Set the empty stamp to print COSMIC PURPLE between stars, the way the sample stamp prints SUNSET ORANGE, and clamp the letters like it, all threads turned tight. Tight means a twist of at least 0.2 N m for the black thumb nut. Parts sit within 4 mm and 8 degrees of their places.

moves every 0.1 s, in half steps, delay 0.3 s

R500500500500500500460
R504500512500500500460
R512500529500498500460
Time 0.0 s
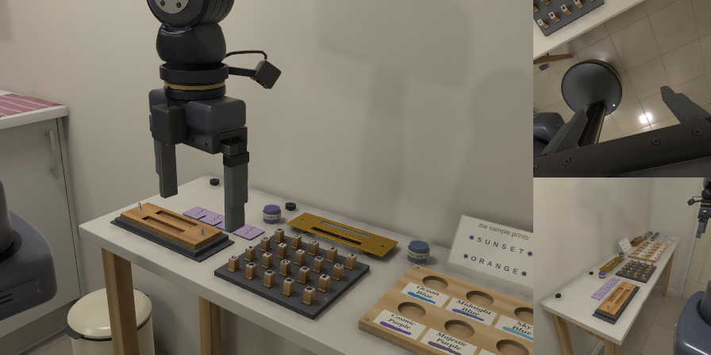C521 R482559383500600500571500430110e410463410

R521502555500498500460
R533506577500496500460
R540506594500494500460
R541506597500496500460
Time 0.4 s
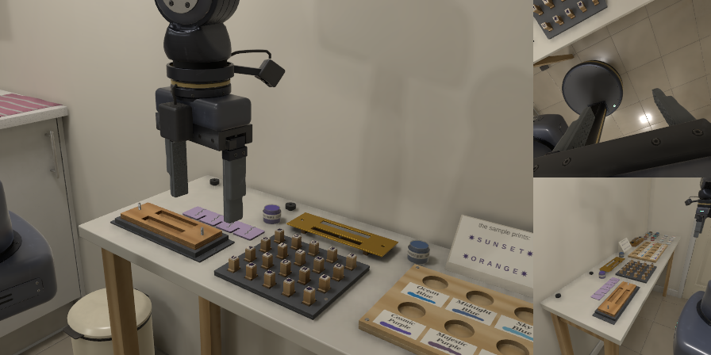C521 R483559388500600500572500430083e411463411

R538506598501496498465
R540506599501494498500
R541506600
R543506598500496500500
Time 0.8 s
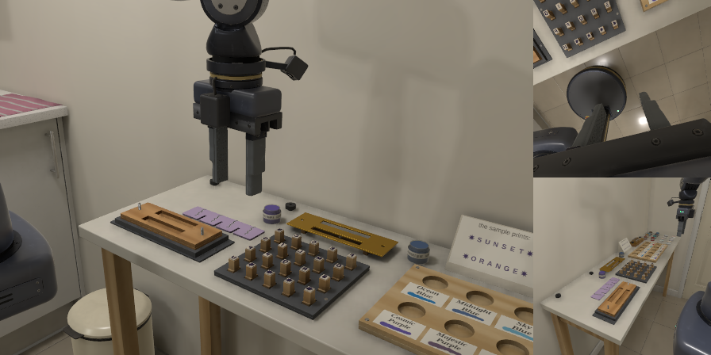C521 R491560405499600500573500432052e416464416

R541506600500494500500
R541506600503494499500
R539504596503496499500
R539504593501496498500
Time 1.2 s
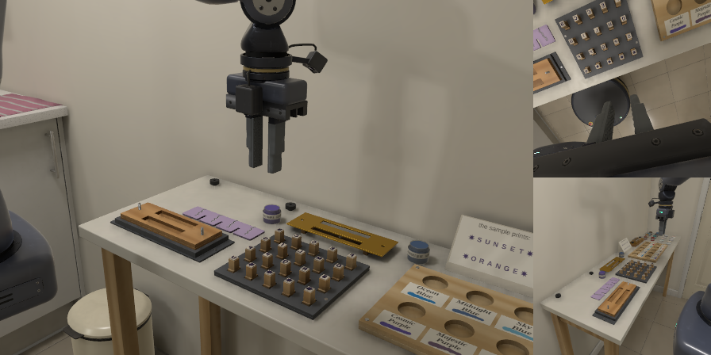C521 R501562430500600499576500435026e423467422

R533504580501496498500
R523504556
R512502532500498500500
hold
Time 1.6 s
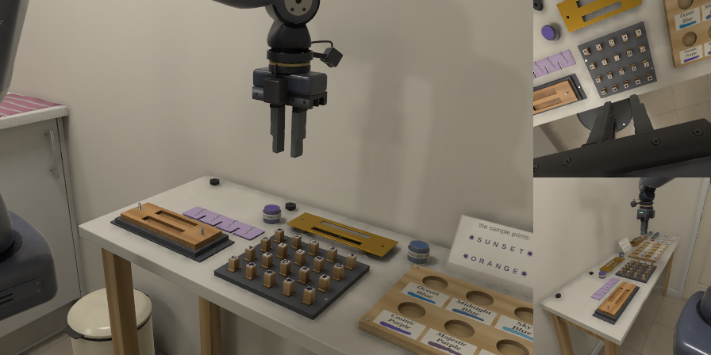C521 R509563450500600500579500438026e432472430

hold
hold
R498498499
hold
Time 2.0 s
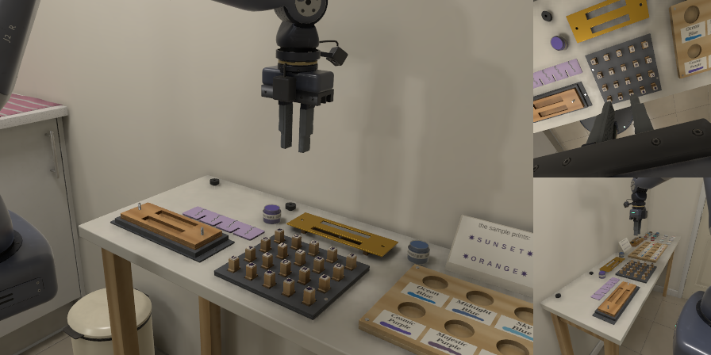C521 R512564457500600500579500439026e436475434

hold
R498498499
hold
R497498498
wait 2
R497510493500512500500
R493524488500528500500
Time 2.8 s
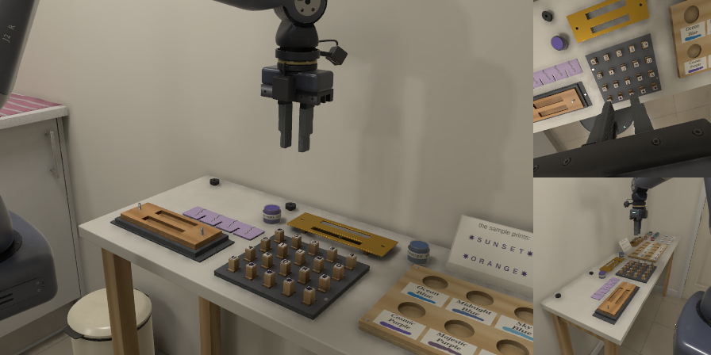C521 R511563457500600500579500439026e435475434

R489542481500546500500
R487554477501560498500
R485560473501568498500
R486562471500570500500
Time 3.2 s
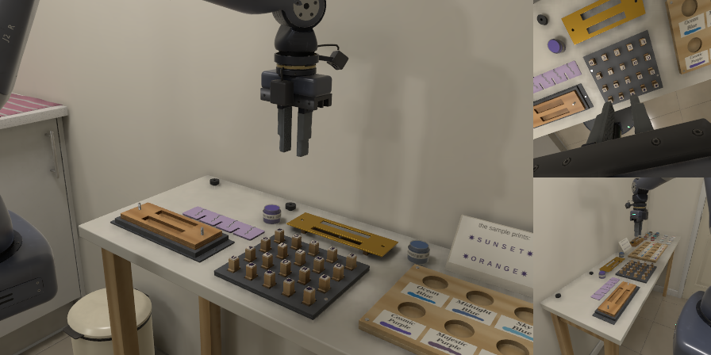C521 R511566455500600500573500432026e435475433

R486562471500570500500
R485562473500570500500
R485562473501570498500
R485562473501572498500
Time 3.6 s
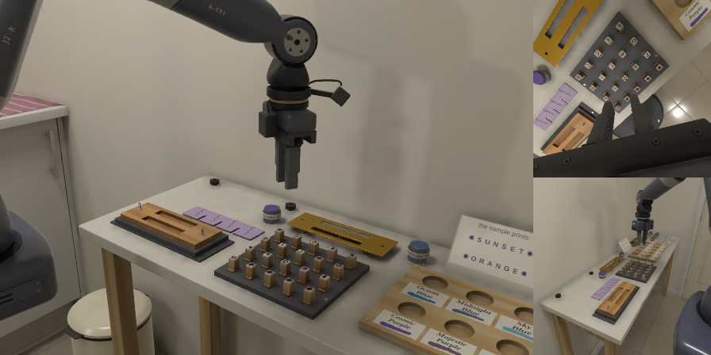C521 R508577451500600500538500408026e438476432

R485558473500572500500
R487552477500568500500
R489546483500552500500
R492544487500536500500
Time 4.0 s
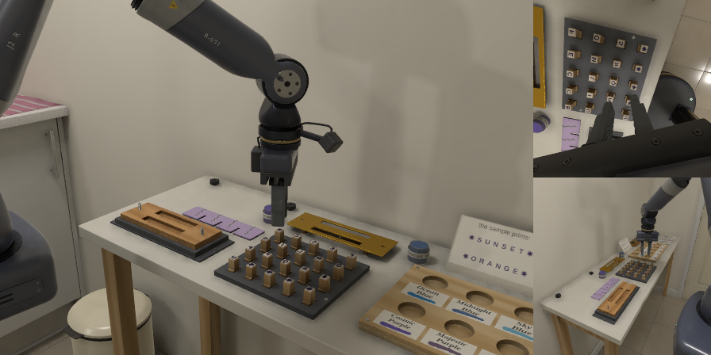C521 R506591445500600500486500401026e442479431

R495550489501520498500
R496558492
R498554496500500500500
R498540499
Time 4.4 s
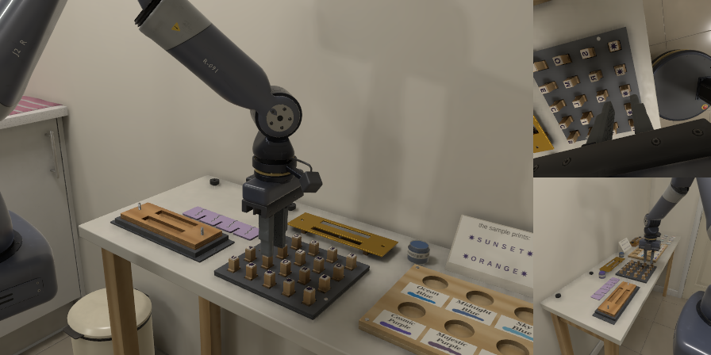C521 R503604440500600500442500418026e446483430

R497522501
hold
R500498500
hold
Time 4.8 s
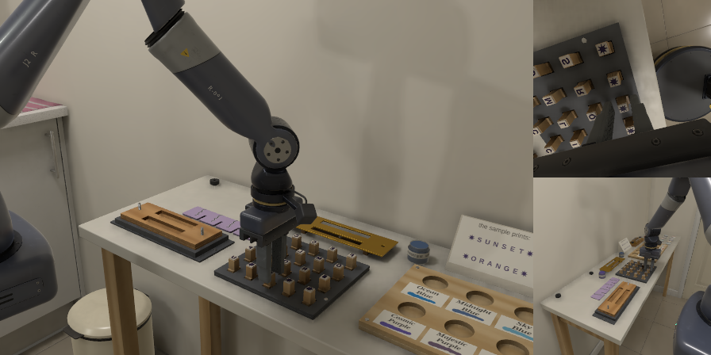C521 R503615439500600500440500420026e452489430

hold
R499498497
R499496497500500500481
R499496497
hold
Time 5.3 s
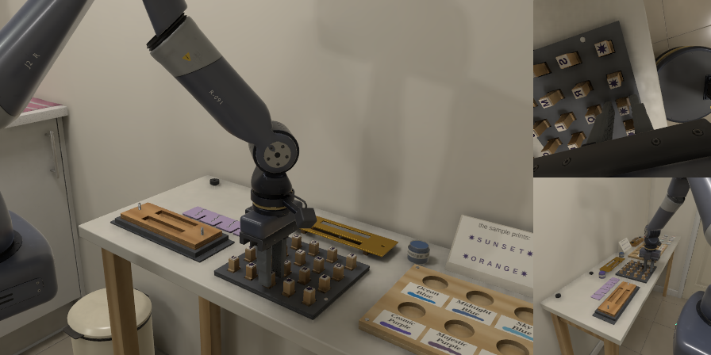C521 R503616439500600500440500420026e453489430

hold
hold
R500496500
R500490500
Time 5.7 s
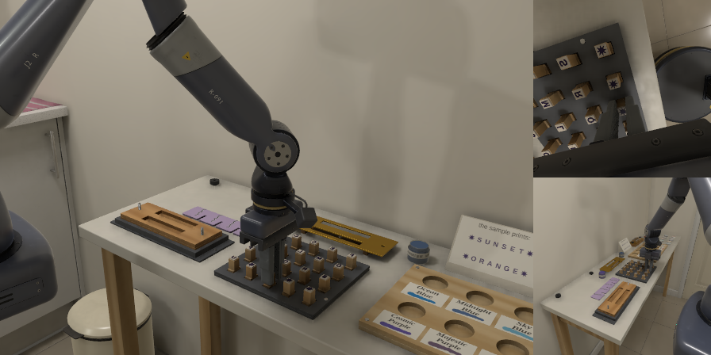C521 R503616438500600500440500420013e453489430

R497470501
R494448506
R474438524
R454440547
R439464563
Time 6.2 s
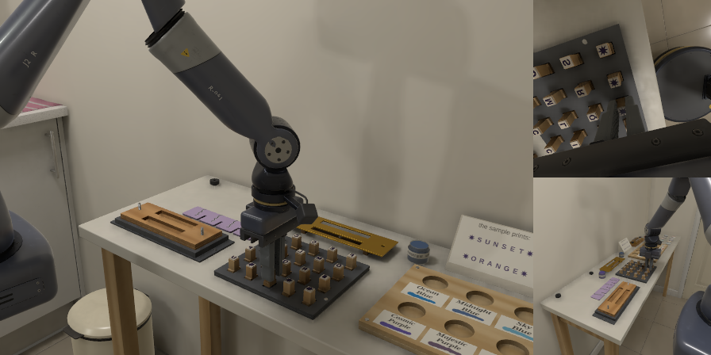C521 R503613439500600500440500420013e451487430

R431488574
R428498579
R426500578
R424500577
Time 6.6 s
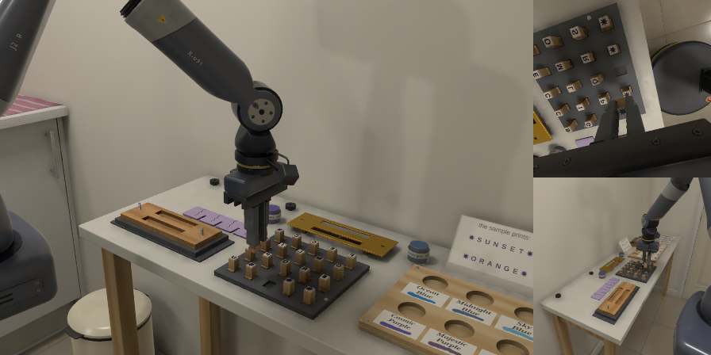C521 R494602448500600500440500420013e441479433

R426500578
R426498578
R427498576
R426498578
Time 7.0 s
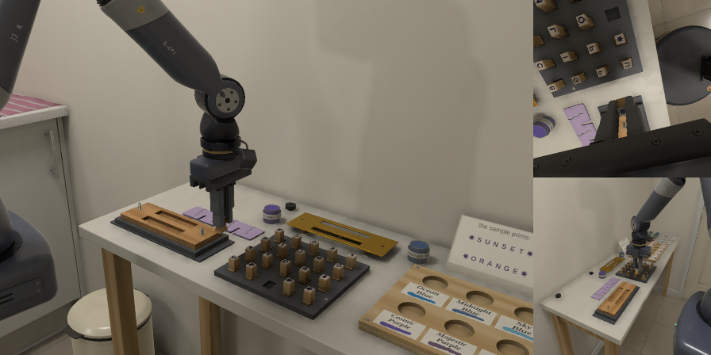C521 R478602465500600500440500420013e432475442

R427500581
R430500576
R434502569
R446510555
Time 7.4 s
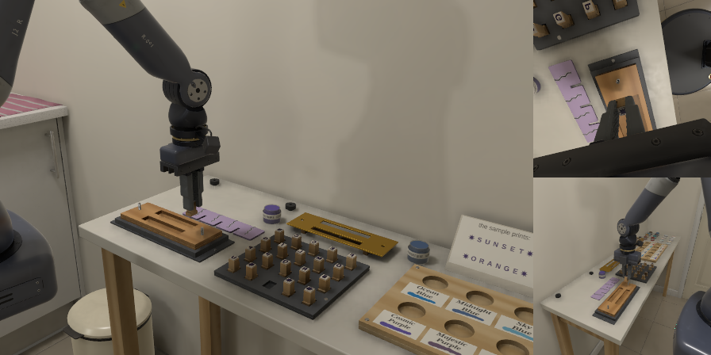C521 R462601482500600500440500420013e424474451

R462520539
R480530523
R493532507
R499520502
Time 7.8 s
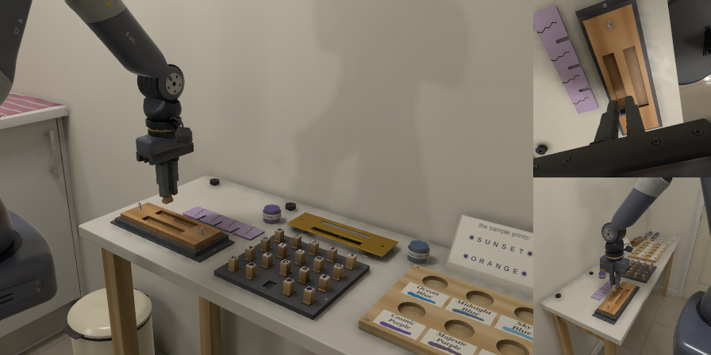C521 R448603497500600499440500420013e418474459

hold
hold
hold
hold
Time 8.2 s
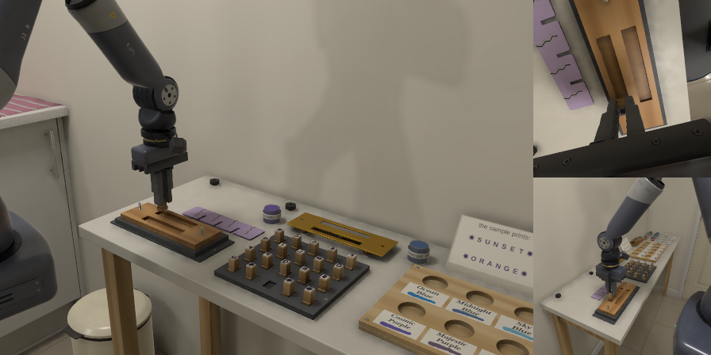C521 R445609500500600500440500420013e419478464

hold
R501500496
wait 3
R500500500
R496502502
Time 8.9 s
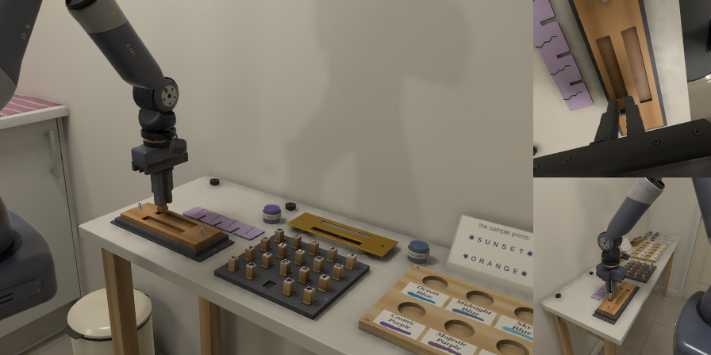C521 R445609500500600500440500420013e419478464

R493504503
R493504503
R494506501
R497506501
R498508499
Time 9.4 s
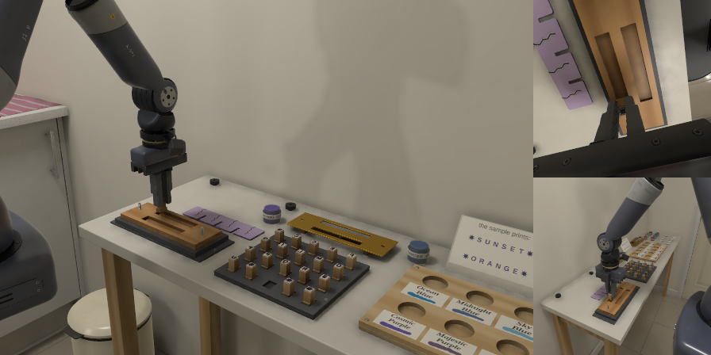C521 R445609501500600500440500420013e419478464

R500508500
R498508499
R497506501
R497504501
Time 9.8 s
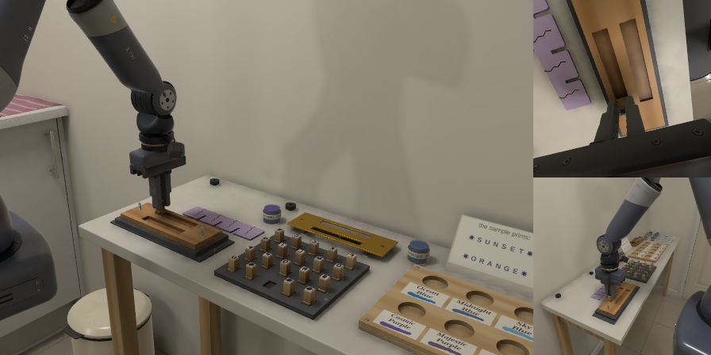C521 R444611501500600500440500420013e419479466

hold
R499500497
hold
hold
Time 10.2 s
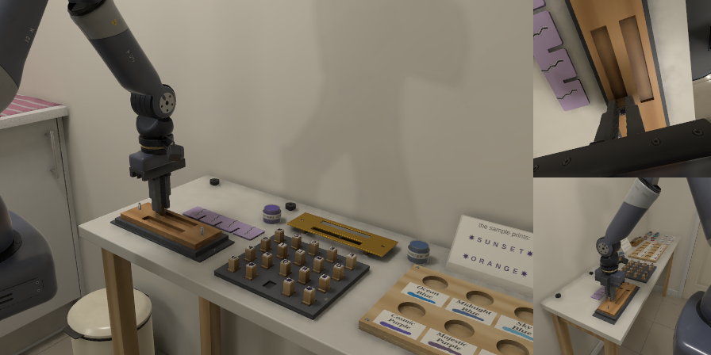C521 R444613501500600500440500420013e420480467

R501500498500500500513
hold
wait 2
R499488497
R499470497
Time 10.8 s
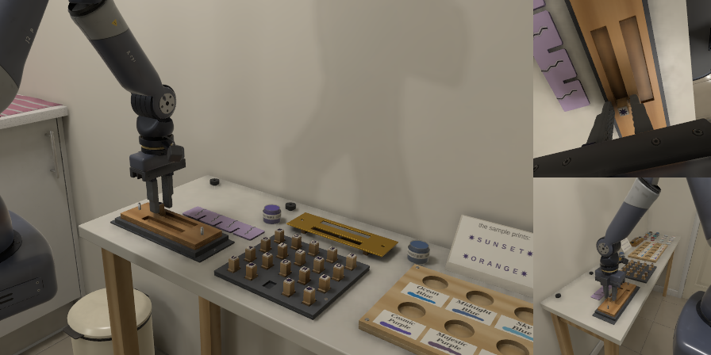C521 R444613501500600500440500420026e420480467

R517458492
R548456479
R575466466
R592484460
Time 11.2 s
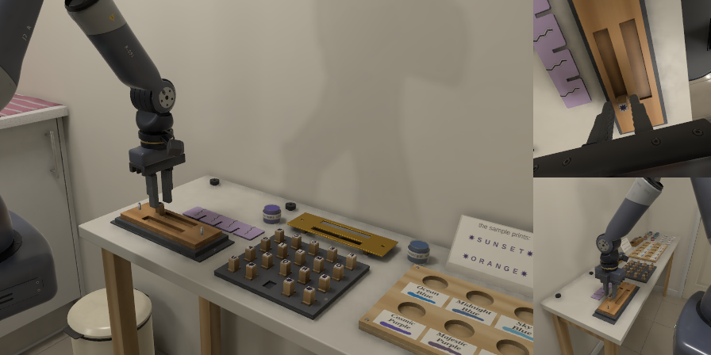C521 R444609501500600500440500420026e419478465

R597496459
R601500457
R598500457
R601500457
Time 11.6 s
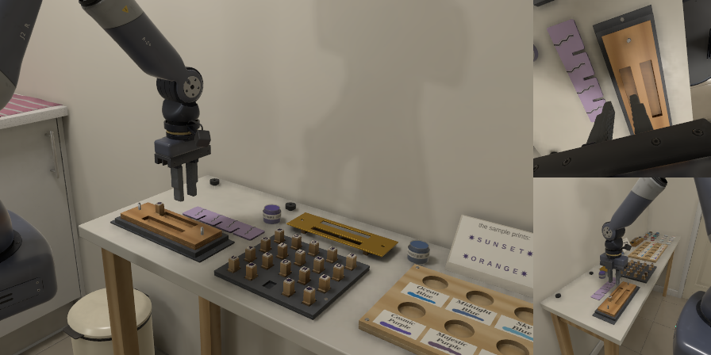C521 R458603496500600500440500420026e423477458

R598498457
R597498459
R597500459
R598500457
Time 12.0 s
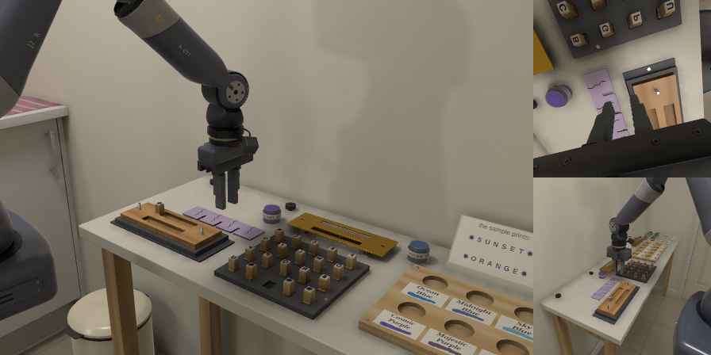C521 R483603485499600500440500420026e435481453

R593502461
R580506467
R557522476
R534542485
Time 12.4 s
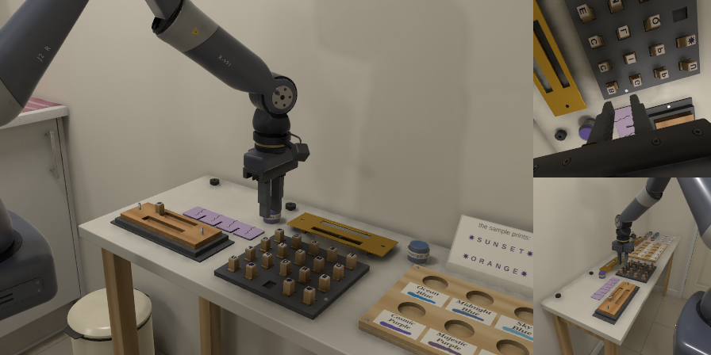C521 R502603478499600500440500420026e446488449

R514552493
R505548496
R498534499
hold
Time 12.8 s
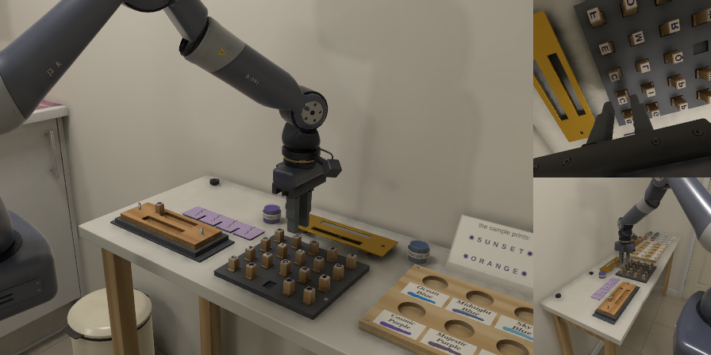C521 R516610472499600500440500420026e454496447

hold
R498498499
hold
hold
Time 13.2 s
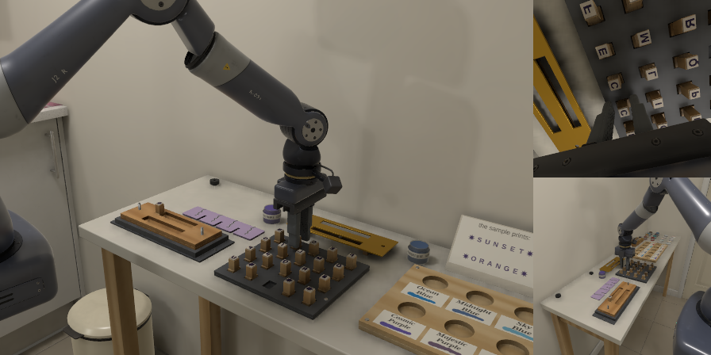C521 R516616472500600500440500420026e457501448

hold
R497498501
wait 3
R498498499500500500481
hold
hold
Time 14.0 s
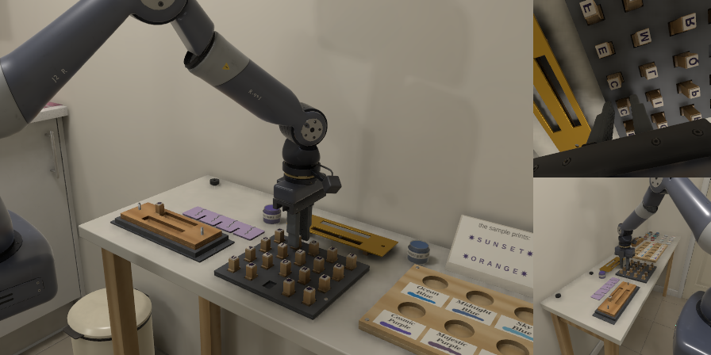C521 R516616472500600500440500420026e457501448

hold
hold
hold
hold
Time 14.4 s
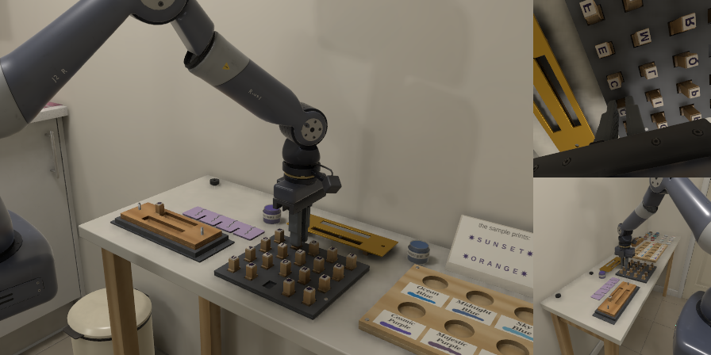C521 R516616472500600500440500420013e457501448

R498494499
R498480499
R498456499
R481440504
R453436517
R423450528
